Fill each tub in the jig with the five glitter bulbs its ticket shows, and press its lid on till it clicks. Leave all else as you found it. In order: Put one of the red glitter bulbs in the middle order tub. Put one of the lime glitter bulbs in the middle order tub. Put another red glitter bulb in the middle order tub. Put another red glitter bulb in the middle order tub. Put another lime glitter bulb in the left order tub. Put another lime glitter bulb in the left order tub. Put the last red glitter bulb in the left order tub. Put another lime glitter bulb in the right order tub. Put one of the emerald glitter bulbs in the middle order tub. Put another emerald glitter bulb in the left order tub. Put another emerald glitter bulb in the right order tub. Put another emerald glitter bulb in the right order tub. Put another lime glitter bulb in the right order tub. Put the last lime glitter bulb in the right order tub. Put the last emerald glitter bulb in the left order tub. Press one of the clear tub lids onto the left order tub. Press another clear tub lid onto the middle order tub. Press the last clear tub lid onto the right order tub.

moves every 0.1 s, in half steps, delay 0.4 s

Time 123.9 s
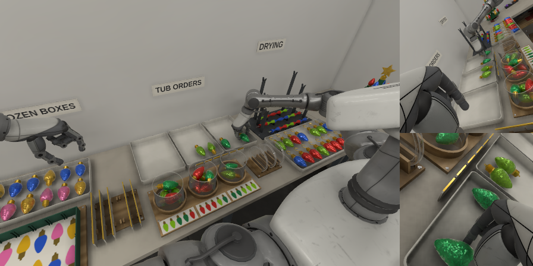C538 R564665454530594515416534457021t514523634i517574635m507547574r490544566e644593420 L410592341511598513435517426027t514479634i517419636m507453580r489456571e427560244

R502408498500500502500t500512498i501488497m500501497r499501498
R502388494498500504500t500512498
R494380478496498508500t500512498m500501498r500502499e506444496
R485388454494498510500t501512498
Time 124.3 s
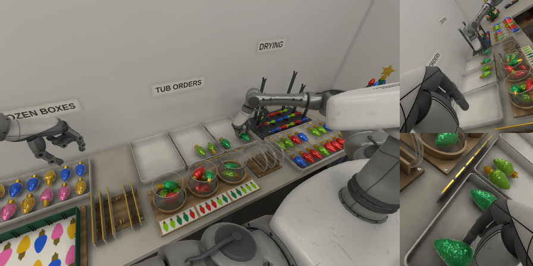C538 R564661454530594515416534457021t514523634i517574635m507547571r490545562e644592420 L410592341511598513435517426027t514479634i517419636m507453580r489456571e427560244

R473416423492498512500t501512498
R464450397490498514500t501512498
R458478383490496516500t501512498
R456490377492496516500t501512498
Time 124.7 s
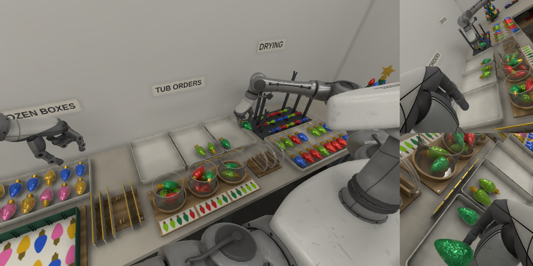C538 R563639451526595515416530456021t514523634i516574635m507548568r489546560e647582419 L410592341511598513435517426027t514479634i517419636m507453580r489456571e427560244

R456498375490498514500t500512498e500500500
R454498375490498514500t500512498
R454498375490496516500t500512498
R454500377490496516500t500512498
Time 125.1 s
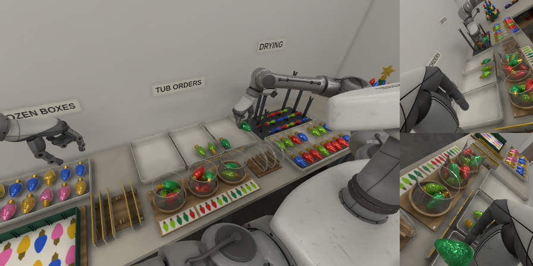C538 R554630431517598510414519452021t514523634i516574635m507548567r489547560e650577418 L410592341511598513435517426027t514479634i517419636m507453580r489456571e427560244

R460512389490498516500t500512498
R468528405492498512500t500512498
R481546440t500512497
R493556472498498502500t500512497
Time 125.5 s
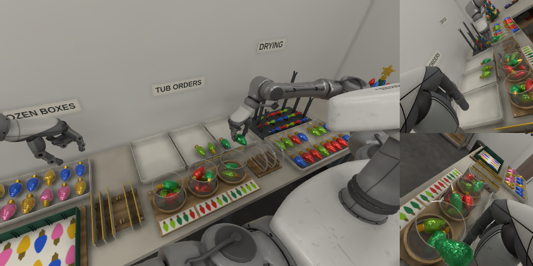C538 R544629405507600505414509450021t514523634i516574635m507548567r489547560e649578418 L410592341511598513435517426027t514479634i517419636m507453580r489456571e427560244

R502556494504500492500t500512498
R506552500510500484500t500512498
R506546502514500480500t500512498
R506540502514500478500t500512498
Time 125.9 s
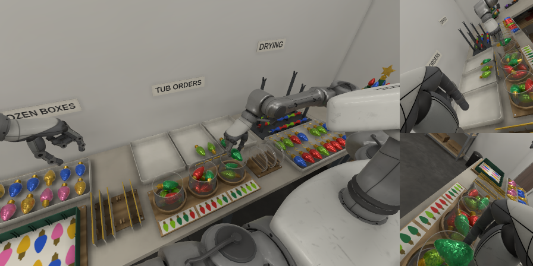C538 R538636389502600501414502449021t514523634i516574635m507548567r489547560e644583420 L410592341511598513435517426027t514479634i517419636m507453580r489456571e427560244

R506530502510500482500t500512498e464498507
R506520502508500488500t500512498e478496506
Rt500512498
Rt500512498
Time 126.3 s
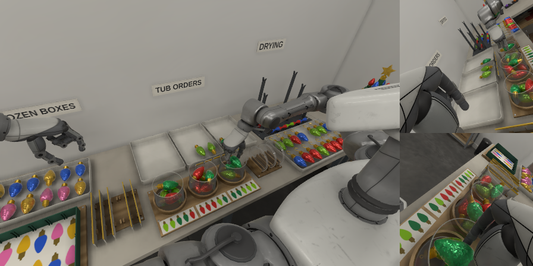C538 R539647390513599508415515449021t514523634i516574635m507548567r489547560e639588422 L410592341511598513435517426027t514479634i517419636m507453580r489456571e427560244

Rt500512498
Rt500512498
Rt499509498i501491498
Rt500503499i501497499
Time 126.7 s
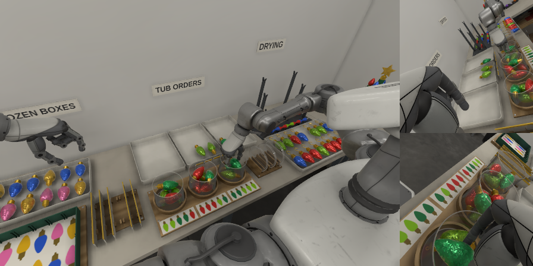C538 R540650391520597512417524450021t514523634i516574635m507548567r489547560e634587423 L410592341511598513435517426027t514479634i517419636m507453580r489456571e427559244

Rt500499500i500501500
R502496498
Rt500499500i500501500
R502496498i500501500
R502496500t500497500i500503500
R502494500i500503500
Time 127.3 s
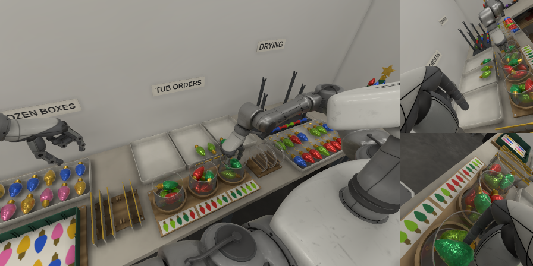C538 R540650391520597512417524450024t514522634i516575635m507548567r489547560e634587423 L410592341511598513435517426027t514479634i517419636m507453580r489456571e427559244

R502492500i500504500m500499503r500499502
R502478498498500504500t500500501m500499506r500498505
R500462496494500510500t500501500i500502500m500499506r500499506
R498450494486500524500m500500507r500499506
